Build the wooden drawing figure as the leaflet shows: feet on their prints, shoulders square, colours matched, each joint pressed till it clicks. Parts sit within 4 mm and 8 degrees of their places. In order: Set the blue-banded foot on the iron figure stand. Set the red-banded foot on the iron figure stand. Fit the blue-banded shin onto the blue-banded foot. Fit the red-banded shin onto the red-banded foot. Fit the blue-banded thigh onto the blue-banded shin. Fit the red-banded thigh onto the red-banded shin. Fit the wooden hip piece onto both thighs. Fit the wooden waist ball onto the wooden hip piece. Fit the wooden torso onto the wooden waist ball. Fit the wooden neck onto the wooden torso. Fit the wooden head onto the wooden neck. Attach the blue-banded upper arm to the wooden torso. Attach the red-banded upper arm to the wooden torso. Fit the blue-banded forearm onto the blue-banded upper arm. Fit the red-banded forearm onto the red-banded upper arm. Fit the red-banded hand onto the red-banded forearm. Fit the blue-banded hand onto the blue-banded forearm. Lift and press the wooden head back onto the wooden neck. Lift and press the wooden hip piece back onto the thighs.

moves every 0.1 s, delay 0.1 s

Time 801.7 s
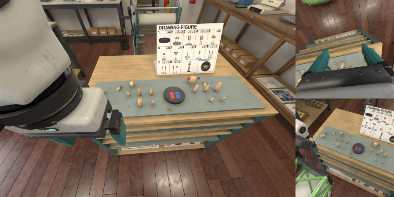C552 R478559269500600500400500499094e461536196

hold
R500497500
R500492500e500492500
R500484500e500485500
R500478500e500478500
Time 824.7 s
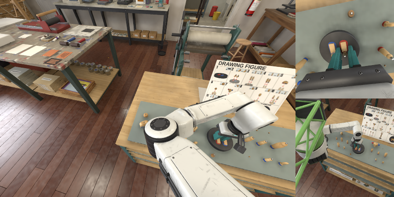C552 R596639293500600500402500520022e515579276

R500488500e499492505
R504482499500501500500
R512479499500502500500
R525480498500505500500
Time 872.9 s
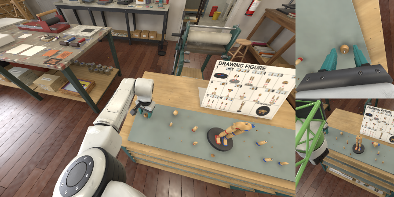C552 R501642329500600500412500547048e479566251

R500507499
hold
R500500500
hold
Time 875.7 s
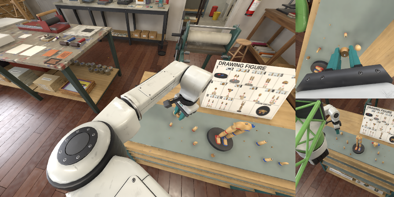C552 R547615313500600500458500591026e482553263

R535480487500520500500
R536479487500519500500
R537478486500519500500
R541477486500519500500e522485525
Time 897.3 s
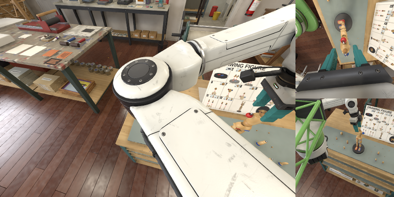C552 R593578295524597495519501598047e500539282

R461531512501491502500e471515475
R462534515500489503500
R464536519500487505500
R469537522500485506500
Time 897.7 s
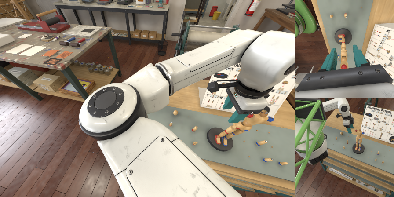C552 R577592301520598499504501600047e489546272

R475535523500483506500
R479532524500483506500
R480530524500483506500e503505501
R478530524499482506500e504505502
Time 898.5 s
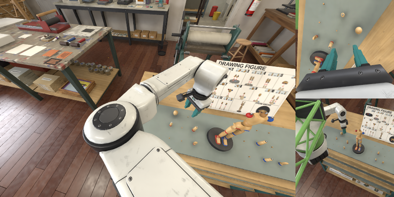C552 R556620323503600501455501589047e490554271

R475533526499492503500
R482530519500495502500
R490525511
R496516505
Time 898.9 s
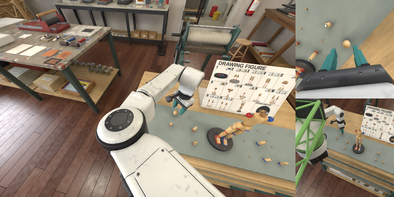C552 R548633331500600500447500585047e493560271

R499507501
R500501500
hold
hold
R500506500
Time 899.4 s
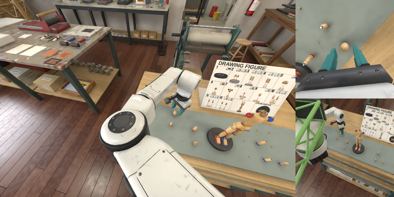C552 R547635332500600500448500585047e493561271

R500513500
R501517499e503506500
R501516499
R500513500
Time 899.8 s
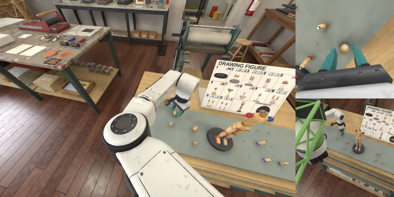C552 R547640331500600500448500585047e494563271

R500509500
R500505500
hold
hold
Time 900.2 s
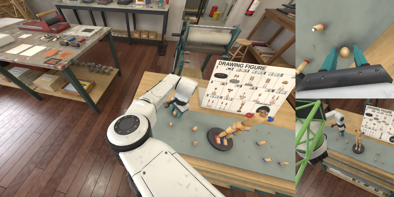C552 R547644332500600500448500585047e495565271

hold
R500499500500500500460
R500499500500500500460
R500499500500500500460
hold
R500500499500500500460
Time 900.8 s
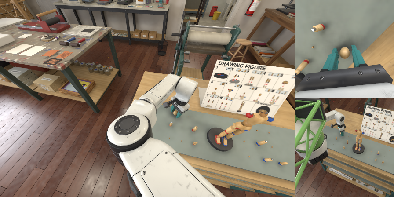C552 R547643332500600500448500585031e495565271

hold
hold
hold
R500496500
R500488500
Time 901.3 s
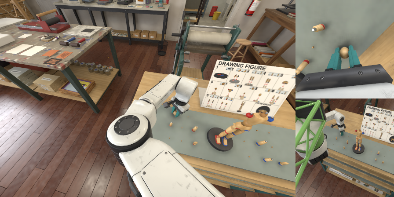C552 R547643331500600500448500585025e495565271

R504477497500501500500
R510466493500504500500
R518460488500507500500e496480505
R525459482499511500500e498478507
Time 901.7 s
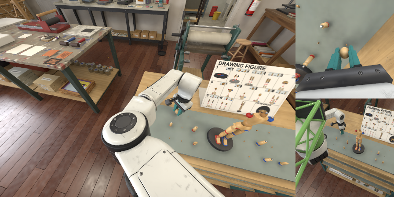C552 R550632330500600501451499587025e493559272

R529460479499514500500e501478509
R530461478499516500500e503478510
R530462479500517500500
R528462481500518500500
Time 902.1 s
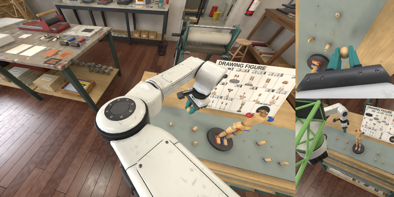C552 R562615321500600500470500595025e494549276

R525460482499519500500
R523457484499519500500
R523455484500517499500e510473511
R523455484500515500500
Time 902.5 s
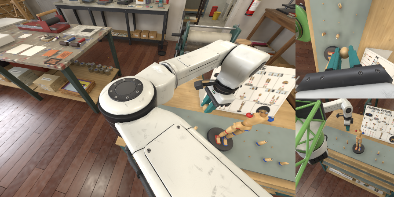C552 R573598313500600500497500600025e498540281

R525456482500514500500
R528458480499512500500
R530461477499509500500
R532464475500506500500e526477514
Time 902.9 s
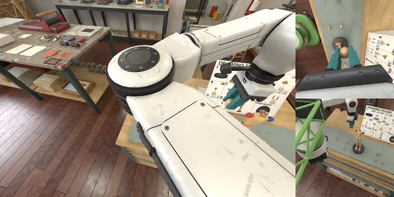C552 R584579305500600500516500599025e506530286

R532469476500505500500e526478513
R529475478e525481511
R523486482499502500500
R515497488
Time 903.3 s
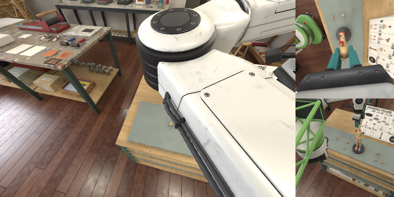C552 R597567296500600500522500597025e517522291

R508502494
hold
hold
hold
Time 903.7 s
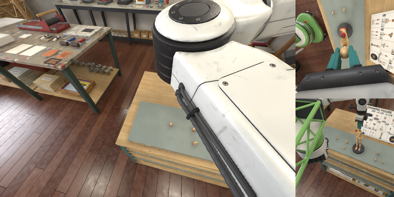C552 R600567293500600500523500597025e519522292

R501506500501500499500
R501511500
R501511500
R501508500
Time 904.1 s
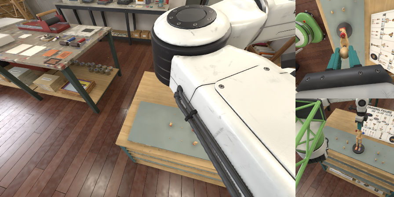C552 R600570293501600500523499597025e518524292

R500507499
R500506499
R500506500
R500507500
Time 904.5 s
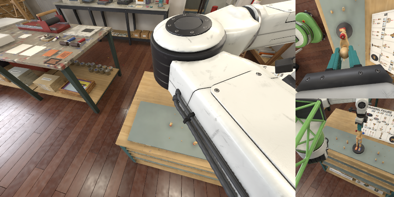C552 R600573293501600500523499597025e518526292

R500506500
hold
hold
R500501500
R500498500
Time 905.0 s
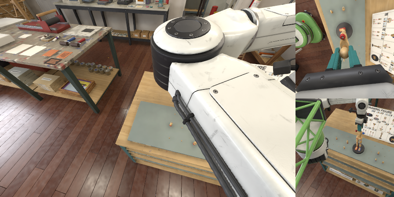C552 R600573293501600500523499597025e518526292

hold
R500498500
hold
hold
R500498499500500500515
R500498499500500500512
hold
R500498500
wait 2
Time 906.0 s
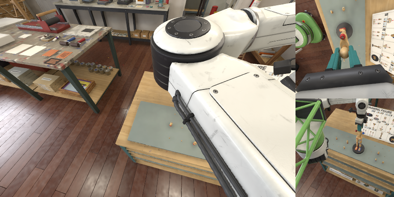C552 R600573293501600500523499597034e518526292

hold
hold
R500497500
R500491500
R500484499
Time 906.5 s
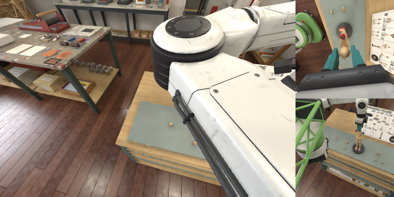C552 R600572293501600500523499597037e518525292

R500477499e501484499
R500476500
R500479500e500483498
R500487500e499484497
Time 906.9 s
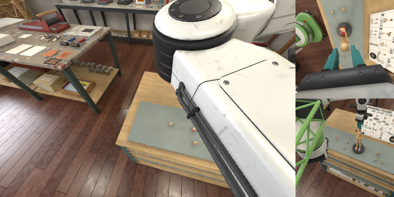C552 R600564293501600500523499597037e519519292

hold
hold
hold
hold
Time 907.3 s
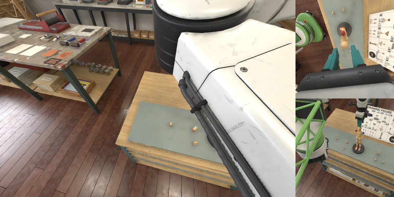C552 R600561293501600500523499597037e518516291

hold
B492502501
B478504501
B465506500
B455508501
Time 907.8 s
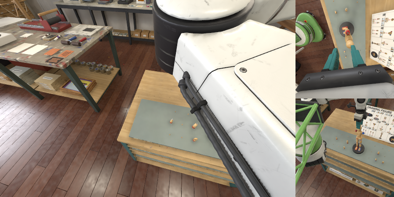C552 R600561293501600500523500597037e518516291

B449510501
B447510501
B450509501
B459507501
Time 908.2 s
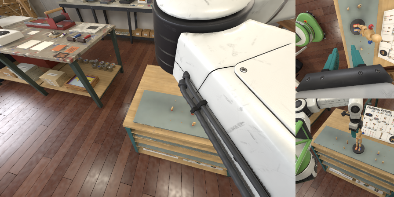C552 R600561293501600500523499597037e518516291

B472505500
B487503500
hold
R500500501
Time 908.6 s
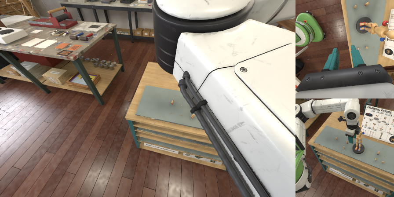C552 R600561293501600500523499597037e519516291

hold
hold
hold
hold
R504502502500496500500 B500500500
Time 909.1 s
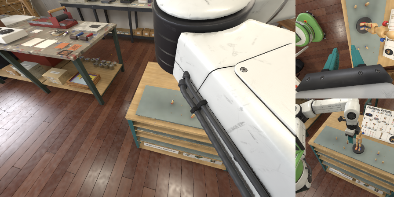C552 R600561293501600500523499597037e518516291

R510506505500491499500
R518515509500484498500
R524524513500477498500
R528529515500470497500e519511508
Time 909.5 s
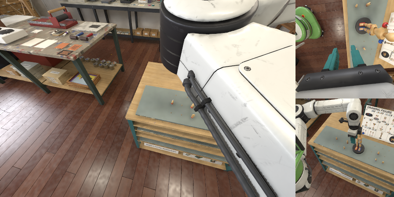C552 R606565296502600501506499600037e524519294

R529531516501465496500
R527529515501463496500
R525526514502463496500
R522524513502463496500e519510505
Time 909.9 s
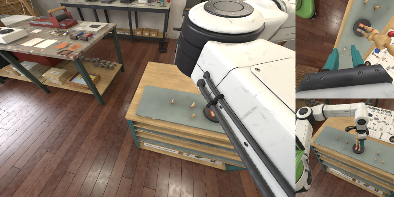C552 R617578303506600503456500590037e532525297

R521522513503463497500e517505504
R520522512503463497500
R519521512503463497500
R518520512503463498500
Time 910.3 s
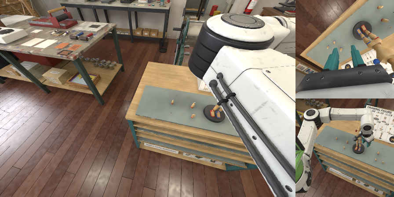C552 R626588308506599511416500554037e541528298

R518522512504463499500e528508503
R519523512504462499500e531508503
R519523512504462499500e532508501
R520525513504463500500e536511499
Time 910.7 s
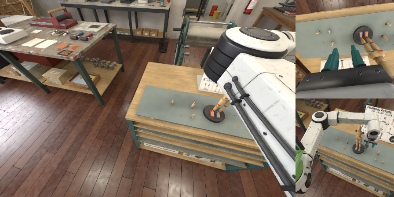C552 R634598314500598517400500501037e554532299

R522526513504464501500
R523527514504466501500
R524528514504469501500
R524528513503474501500
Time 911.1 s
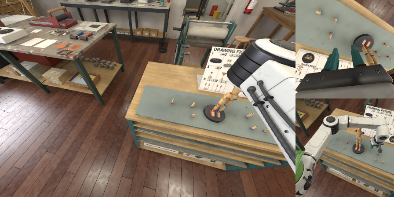C552 R643609320488597520413499451037e572539297

R523527512502479501500
R521528512501486500500e536515486
R518529510501491500500
R512526507
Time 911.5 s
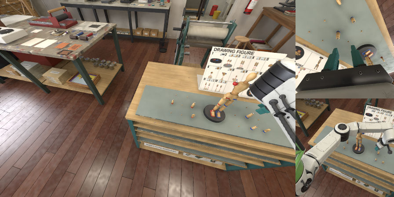C552 R653622325481597517430499429037e588547291

R506521503
R502511502
hold
hold
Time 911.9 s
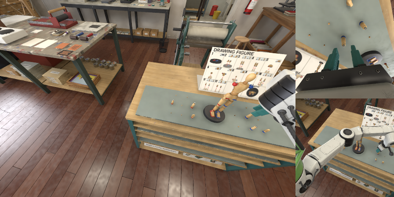C552 R655629326481597518431500427037e592551289

hold
R500500500
hold
R500504499
R500511500
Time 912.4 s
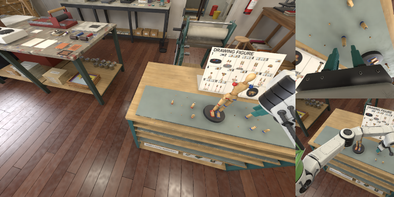C552 R655630326481597518431500428037e592551289

R500519500
R499522501
R499522500
R500520500
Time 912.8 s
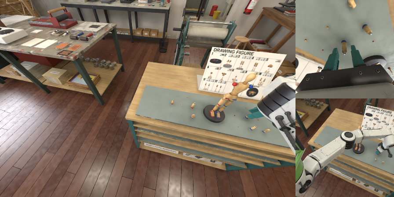C552 R655639327481597518431500428037e593556286

R500517500
R500512501
R500507500
hold
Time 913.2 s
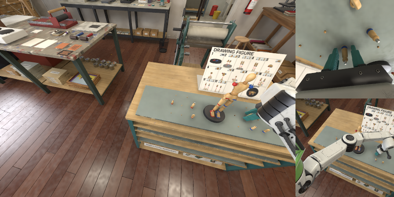C552 R655644327481597518431500428037e595559284

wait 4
R500499499
hold
hold
hold
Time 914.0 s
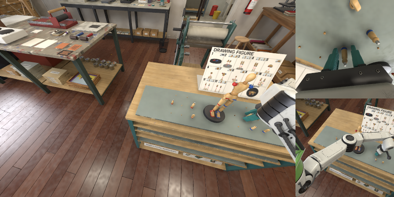C552 R655644326481597518431500428037e595559285

R501500500500500500463
hold
R500500499
hold
hold
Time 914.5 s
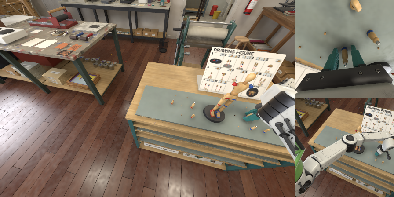C552 R655644326481597518431500428029e595559285

hold
hold
hold
R500495500
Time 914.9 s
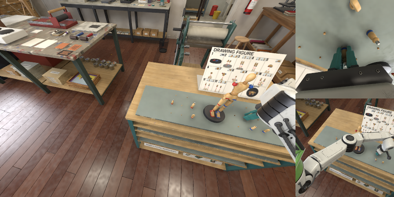C552 R655644326481597518431500428016e595559285

R500487500
R497475500500499500500e489483510
R492463500500498500500e481476515
R485454500500497500500e474473518
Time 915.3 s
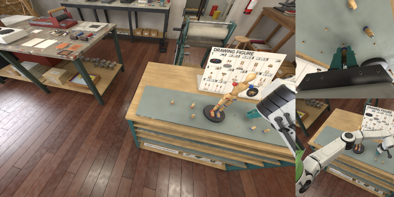C552 R654634326481597518432500427016e591553289

R478451500500496500500e469474518
R474450501499495501500e469471516
R473450502499494501500
R473450502499493500500
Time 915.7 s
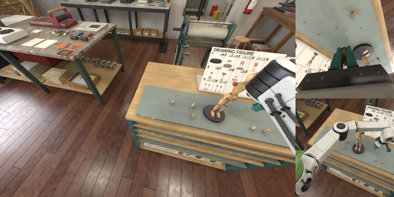C552 R644613327480597517437500422016e577540296

R473449502500492500500
R473449502500492501500
R473449502499492501500e477472504
R472450503499493500500e473469502
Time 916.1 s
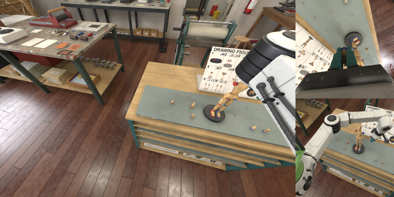C552 R632592328478597514446500416016e565530298

R469453504500494500500
R468459504500496501500
R470467505500497501500
R476479504
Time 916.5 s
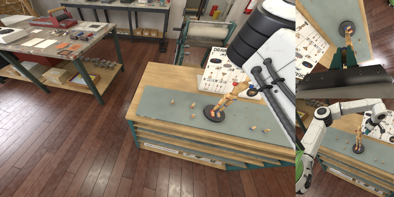C552 R619574329477597513452500412016e554520298

R484491503500499500500
R492498501
R497500500
hold
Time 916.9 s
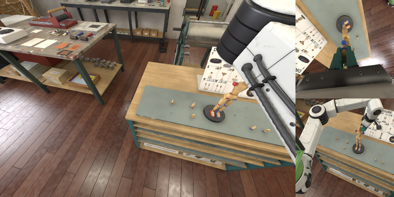C552 R615572330477597513453500412016e549519298

R500500500
hold
R500503500
R499508501
R499511501500500501500
R499509501
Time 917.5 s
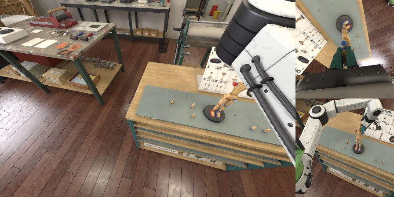C552 R614575331477596513453500412016e549521298

R500507500
R500506500e499501500
R500506500e500500500
R500505499
